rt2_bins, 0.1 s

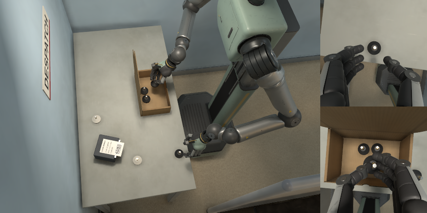R 415 -20 923, 47 7 -88, 15 -99 1, 5, tips 0 -11 144, 23 6 144, 0 12 148, -23 6 144. L 309 393 885, 42 3 -91, 8 -100 1, 42, tips 0 31 145, 23 -29 146, 0 -29 146, -23 -28 146. Base. Camera 614 762 2304, -13 -40 -91, -98 16 7

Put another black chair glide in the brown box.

0 127 134 128 128 128 129 255 128 128 128 128 128 128 128 128 128 128 128 128 128 129 128 129 128 128 170 128 128 128 128 128 128 128 128 128 128 128 128 128 128 128
